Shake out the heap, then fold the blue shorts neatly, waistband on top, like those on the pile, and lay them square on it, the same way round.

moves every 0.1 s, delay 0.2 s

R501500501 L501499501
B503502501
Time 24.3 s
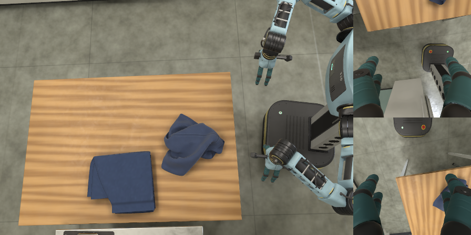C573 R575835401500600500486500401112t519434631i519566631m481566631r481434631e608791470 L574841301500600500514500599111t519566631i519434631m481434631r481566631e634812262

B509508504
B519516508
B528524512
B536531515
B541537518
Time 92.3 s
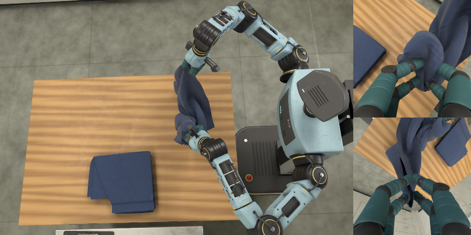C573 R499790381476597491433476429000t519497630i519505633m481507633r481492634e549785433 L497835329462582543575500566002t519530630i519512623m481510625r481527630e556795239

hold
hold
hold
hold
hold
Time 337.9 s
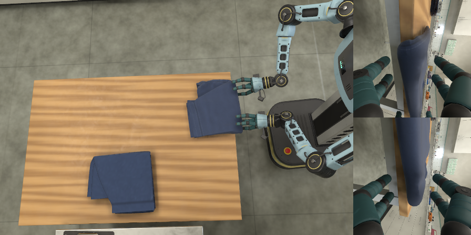C573 R555904407404526494474404498070t518457631i519543631m481543631r481457631e617846474 L557906363403526504474403498075t519546631i519454631m481455631r481545631e628849300

R498490500 L498487500
R499487500 L499483500
R499486500 L500482500
R500486500 L501482499e495491494
R500487500 L501483500e496492494
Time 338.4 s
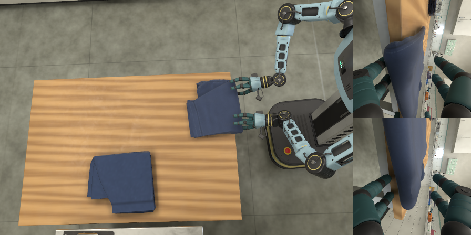C573 R553901407404527493474404498070t518457631i519543631m481543631r481457631e616845475 L554902363403526504474403498075t519546631i519454631m481455631r481545631e627847299

R501487500 L501484500e497493495
R501487500 L501484500e498494495
R501487500 L502484500
L502488500
hold
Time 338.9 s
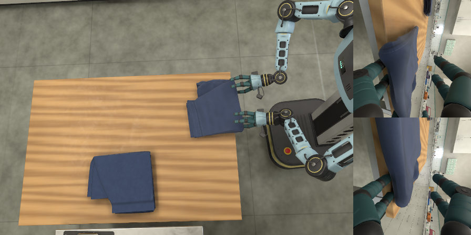C573 R552895407404527493473404498070t518457631i519543631m481543631r481457631e615843477 L554895362404526504474403498075t519546631i519454631m481455631r481545631e626844296

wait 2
R501499500
hold
R499500500501500499500t500512500i500488500m500488500r500512500 L499501500501500499500t500489500i500512500m500511500r500489500
R495501499501500497500 L497502500501500497500m500512500
R492503499501500495500t500503500i500495500m500495500r500505500 L495503499501500495500t500489500i500512500m500511500r500489500
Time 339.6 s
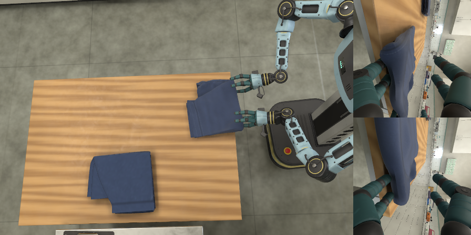C573 R552893407404526493474404498070t518457631i519543631m481543631r481457631e615842477 L554892363403526504474403498075t519546631i519454631m481455631r481545631e625843295

R491503499500500494500t500510498i500484497m500484497r500516497 L494504499501500494500t500498500i500503500m500503500r500497500
R491504499501500494500t500517497i500475494m500475494r500525494 L493505499501500494500t500492498i500512498m500512498r500488498
R491503499501500494500t500519496i500474493m500474493r500526493 L494505499501500493500t500497499i500504499m500504499r500496499
R491503498501500494500i500484496m500484496r500516496 L494504499501500493500t500491499i500514498m500514498r500487498
R491502498501500493500t500506500i500495500m500495500r500506500e493493497 L494503499501500493500t500501501i500498501m500498501r500502501
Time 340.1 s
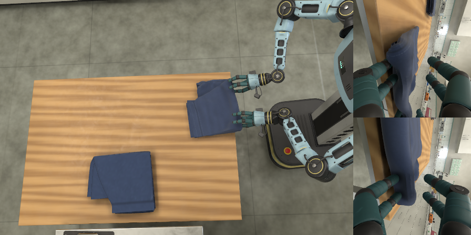C573 R550894407405532494468405497042t518470630i519528630m481528630r481472630e614841477 L552893362405531504469405497052t519534631i519465631m481465631r481535631e625842295

R491502498t500501501i500502502m500501502r500500502 L494502499500500495500i500497501m500497501r500503501
R492502499500500496500t500500502i500504503m500502502r500498502 L495503499500500497500
R492501499i500504503m500502502r500498502 L495503499
R492500499t500499501i500504502m500502502r500497502 L495502499
R493500499t500499501m500502501 L496501500
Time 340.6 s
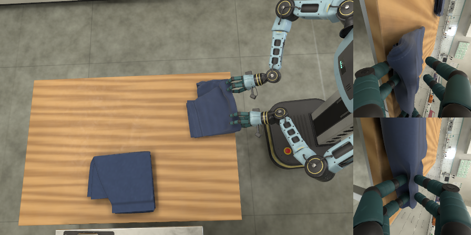C573 R545896406409540494460408496011t518484629i519511628m481512628r481488628e612839476 L549896362408540505460408496044t519531631i519470631m481470631r481530631e623840295

Ri500502501m500502501r500498501
Rr500498501 L500500500
Ri500501501
Rm500501501
Lm500499500
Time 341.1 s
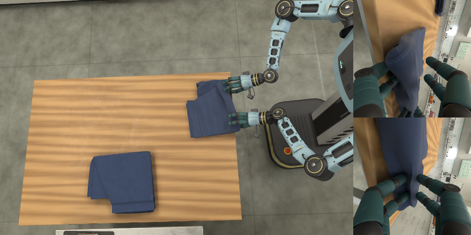C573 R542896406409541494459409496016t518483630i519516630m481515630r481485630e611839475 L547896362409540505460409496045t519531631i519469631m481469631r481531631e623840296

Ri500501500
Lt500495500i500505500m500505500r500495500
R504500500r500498501 L501500500
R507501501 Lt500495500i500505500m500505500r500495500
R510501501 L501501500t500495500i500505500m500505500r500495500
R511502501r500499500 Lt500495500i500505500m500505500r500495500
R511501501 L502501500t500495500i500505500m500505500r500495500
R511501501 Lt500495500i500505500m500505500r500495500
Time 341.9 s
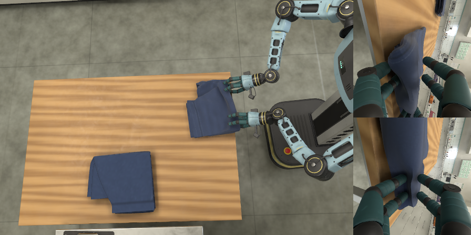C573 R544897406409541494459409496017t518483630i519517631m481516631r481484631e612840476 L547897362409540505460409496034t519525631i519474631m481474631r481525631e623840296

R511501501 Lt500495500i500505500m500505500r500494500
R511501501 L502500500t500495500i500505500m500505500r500495500
R511501501 Lt500495500i500506500m500506500r500495500
R510501501e500500500 L502501500t500495500i500506500m500506500r500495500
R507501501 Lt500495500i500506500m500506500r500495500
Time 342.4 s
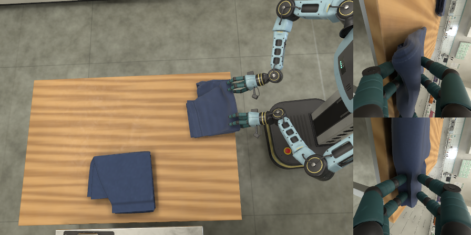C573 R548898407409541494459409496017t518483630i519517631m481516631r481484631e613841477 L548897362409540505460409496019t519517631i519481631m481481631r481518631e623841296

R504500500 Lt500495500i500506500m500506500r500494500
L501500500t500494500i500506500m500506500r500494500
L501500500t500494499i500507499m500507499r500494499
L502501500t500494499i500508499m500508499r500493499
Lt500497499i500504498r500493499
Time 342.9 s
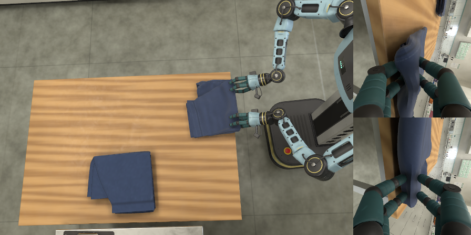C573 R551898407409541494459409496017t518483630i519517631m481516631r481484631e614841477 L548898362409540505460409496007t519510632i519487632m481487632r481512632e623841296

Li500506498m500505498r500497499
Lt500491496i500515493m500515493r500487494
Lt500485493i500524489m500523488r500479489
Lt500481491i500529484m500528484r500473485
Lr500474485
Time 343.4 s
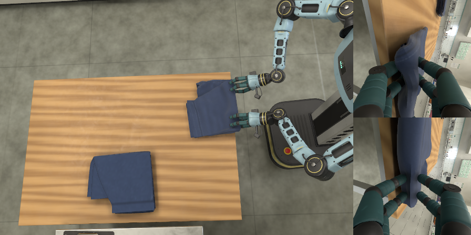C573 R551898407409541494459409496017t518483630i519517631m481516631r481484631e614841477 L548898362409540505460409496005t519509632i519487633m481489633r481510632e623841296

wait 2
R505500500 L505500500
R509500501 L509500501
R514501502 L516500502
R518501503 L520500502
R521501503 L523501502
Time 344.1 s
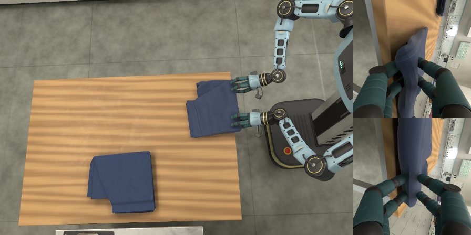C573 R553898407409541494459409496017t518483630i519517631m481516631r481484631e614841477 L550898362409540505460409496003t519508632i519488632m481489632r481509631e624841295

R522501503 L525502502
R522501503 L525501503
R522501502t500494500i500506500m500507500r500494500e503502503 L524501504
R519501502t500486500i500514500m500515500r500485500 L520501503
R513500502 L515501502
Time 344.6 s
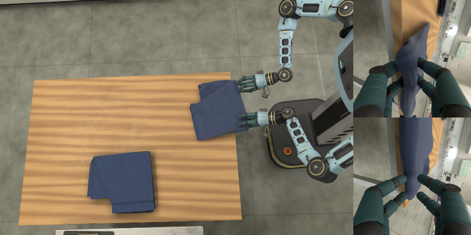C573 R561899408409541494459409496018t518483630i519517631m481516631r481483631e617842479 L560899363409540505460409496003t519508632i519488632m481489632r481509631e627843294

R508500501t500492500i500509500 L509500501
Rr500496500
hold
hold
R500501500500499502500t500494500i500507500m500506500r500494500
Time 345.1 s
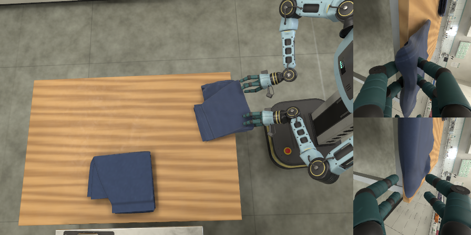C573 R565899408409541494459409496044t518470630i519530631m481530631r481469631e618843480 L564899363409540505460409496003t519508632i519488632m481489632r481509631e628845293

R500503500t500491500i500509500m500509500r500491500
R500505499499498504500i500508500
R500506498499497505500
R500507498499496506500
R499507498499496506500
R496506497499496505500m500501500
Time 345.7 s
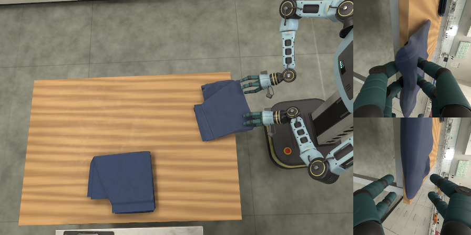C573 R565900408408538493462408496061t518461631i519538631m481538631r481462631e618844480 L564899363409540505460409496003t519508632i519488632m481489632r481509631e628845293

R493505496498497505500
R490504496499497504500
R488503497499498503500
R487501497
R487500497499499502500
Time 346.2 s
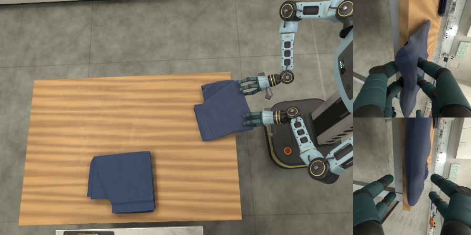C573 R563903407406530487470405496063t518461630i519539631m481540631r481461631e618845478 L564899363409540505460409496003t519508632i519488632m481489632r481509631e628845293

R487499497
R487499497e494497494
R489499498
R493500498
R496499499
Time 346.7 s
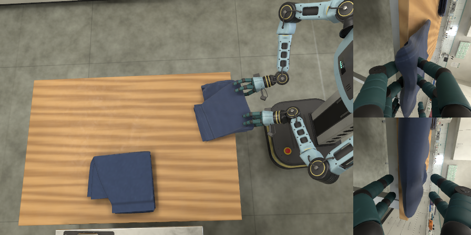C573 R556904406405527485473404496063t518461630i519539631m481540631r481461631e617845476 L564899363409540505460409496003t519508632i519488632m481489632r481509631e628845293

hold
hold
hold
R501500500
Rt500506500i500495500m500495500r500505500
R501499500
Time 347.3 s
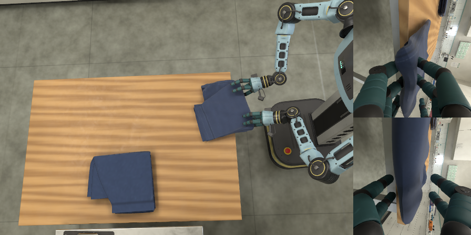C573 R554904405405527485473404496063t518461630i519539631m481540631r481461631e616845475 L564899363409540505460409496003t519508632i519488632m481489632r481509631e628844293

R501497500i500495500m500495500r500505500
R501496500t500505500i500495500m500495500r500505500
R502496499t500505500i500495500m500495500r500505500
Ri500495500m500495500r500505500
R501497499t500504500i500495500m500495500r500505500
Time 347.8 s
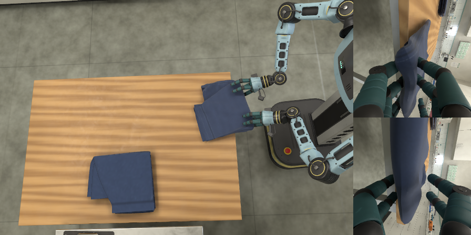C573 R554903405405527485473404496049t518468631i519534631m481534631r481466631e616844475 L564899363409540505460409496003t519508632i519488632m481489632r481509631e628844293

R501497500t500504500i500495500m500495500r500505500
R501496500t500504500i500495500m500495500r500505500
R501496500t500504500i500495500m500495500r500505500
R501496499t500504500i500495500m500495500r500505500
R501496499t500504500i500495500m500495500r500505500
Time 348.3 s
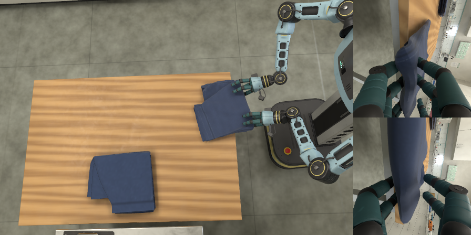C573 R554902405405528485473404496036t518474631i519527631m481527631r481473631e616844476 L564899363409540505460409496003t519508632i519488632m481489632r481509631e628844293

Rt500504500i500495500m500495500r500505500
R501496500t500504500i500495500m500495500r500505500
R501496500t500504500i500495500m500495500r500505500
R501496500t500504500i500495500m500495500r500505500
R501497499t500504500i500495500m500495500r500505500
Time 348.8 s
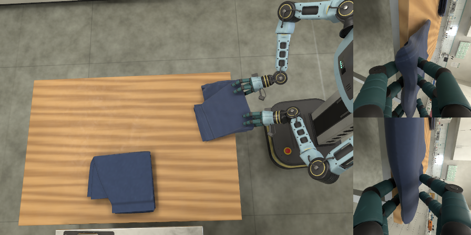C573 R554901405405528485473404496023t518480631i519519631m481520631r481480631e616844476 L564899363409540505460409496003t519508632i519488632m481489632r481509631e628844293

Rt500504500i500495500m500495500r500505500
R501498499t500504500i500495500m500495500r500505500
Rt500504500i500495500m500495500r500505500
Rt500504500i500495500m500495500r500506500
Rt500505500i500495500m500494500r500506500
